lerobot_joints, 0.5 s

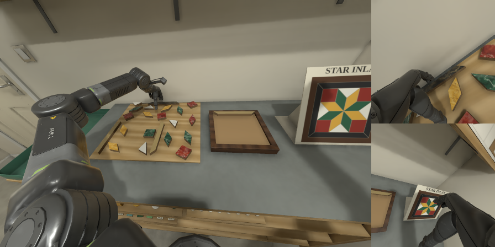R joints 133 18 -81 57 -96 95 -142, 600 -116 1228, 0 0 -100, 100 0 0, 96, tips 15 -12 123, 21 106 124, 4 106 125, -13 107 122, -28 104 102. L joints 117 75 -111 75 74 -57 36, 552 598 896, 0 0 -100, -86 -51 0, 94, tips 15 8 124, 24 -101 126, 6 -101 126, -10 -40 66, -21 -39 60. Torso joints 199. Base. Head 36 35. Camera 135 54 1290, 58 48 -66, 58 -81 -8
{"right_j1.pos": 132.5, "right_j2.pos": 17.8, "right_j3.pos": -81.3, "right_j4.pos": 56.6, "right_j5.pos": -96.3, "right_j6.pos": 95.4, "right_j7.pos": -141.7, "right_grip.pos": 100, "right_thumb_x.pos": 14.9, "right_thumb_y.pos": -12.1, "right_thumb_z.pos": 123.1, "right_index_x.pos": 21.1, "right_index_y.pos": 105.6, "right_index_z.pos": 124.2, "right_middle_x.pos": 3.9, "right_middle_y.pos": 106.3, "right_middle_z.pos": 125.3, "right_ring_x.pos": -12.5, "right_ring_y.pos": 106.7, "right_ring_z.pos": 121.6, "right_little_x.pos": -28.1, "right_little_y.pos": 104.4, "right_little_z.pos": 102.2, "left_j1.pos": 116.7, "left_j2.pos": 74.9, "left_j3.pos": -110.5, "left_j4.pos": 75.4, "left_j5.pos": 74.4, "left_j6.pos": -57.4, "left_j7.pos": 36.3, "left_grip.pos": 98, "left_thumb_x.pos": 15.0, "left_thumb_y.pos": 7.7, "left_thumb_z.pos": 124.4, "left_index_x.pos": 23.5, "left_index_y.pos": -101.3, "left_index_z.pos": 125.6, "left_middle_x.pos": 6.5, "left_middle_y.pos": -101.4, "left_middle_z.pos": 125.6, "left_ring_x.pos": -9.9, "left_ring_y.pos": -40.2, "left_ring_z.pos": 66.4, "left_little_x.pos": -21.4, "left_little_y.pos": -38.7, "left_little_z.pos": 59.8, "t1.pos": 198.8, "forward.pos": 0.0, "left.pos": 0.0, "turn_left.pos": 0.0, "pan.pos": 35.9, "tilt.pos": 34.9}

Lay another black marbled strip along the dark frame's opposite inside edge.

{"right_j1.pos": 132.5, "right_j2.pos": 17.8, "right_j3.pos": -81.3, "right_j4.pos": 56.6, "right_j5.pos": -96.3, "right_j6.pos": 95.4, "right_j7.pos": -141.7, "right_grip.pos": 100, "right_thumb_x.pos": 14.9, "right_thumb_y.pos": -12.0, "right_thumb_z.pos": 123.1, "right_index_x.pos": 21.1, "right_index_y.pos": 105.6, "right_index_z.pos": 124.3, "right_middle_x.pos": 3.9, "right_middle_y.pos": 106.3, "right_middle_z.pos": 125.3, "right_ring_x.pos": -12.6, "right_ring_y.pos": 106.7, "right_ring_z.pos": 121.6, "right_little_x.pos": -28.2, "right_little_y.pos": 104.3, "right_little_z.pos": 102.2, "left_j1.pos": 113.6, "left_j2.pos": 73.1, "left_j3.pos": -110.9, "left_j4.pos": 73.2, "left_j5.pos": 74.7, "left_j6.pos": -54.2, "left_j7.pos": 37.1, "left_grip.pos": 100, "left_thumb_x.pos": 15.0, "left_thumb_y.pos": 12.7, "left_thumb_z.pos": 123.4, "left_index_x.pos": 23.5, "left_index_y.pos": -106.3, "left_index_z.pos": 124.6, "left_middle_x.pos": 6.5, "left_middle_y.pos": -106.4, "left_middle_z.pos": 125.6, "left_ring_x.pos": -9.9, "left_ring_y.pos": -40.2, "left_ring_z.pos": 66.4, "left_little_x.pos": -21.2, "left_little_y.pos": -38.7, "left_little_z.pos": 59.9, "t1.pos": 198.8, "forward.pos": 0.0, "left.pos": 0.0, "turn_left.pos": 0.0, "pan.pos": 35.9, "tilt.pos": 34.9}
